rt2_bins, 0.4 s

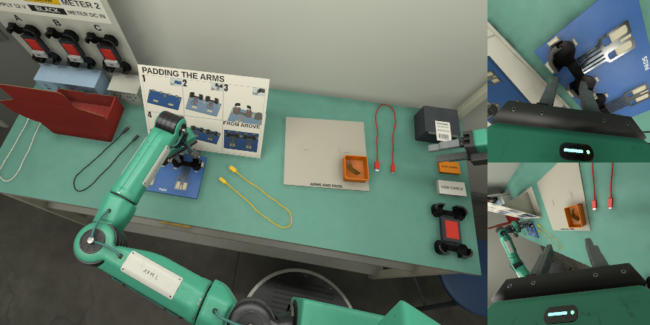R 599 -190 226, 0 71 -70, 0 -70 -71, 59. L 531 580 31, -2 0 -100, -73 68 1, 39. Base. Camera 145 272 996, 38 9 -92, 20 -98 -1

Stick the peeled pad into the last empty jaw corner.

0 128 128 128 128 128 128 117 119 136 156 128 128 128 164 128 128 128
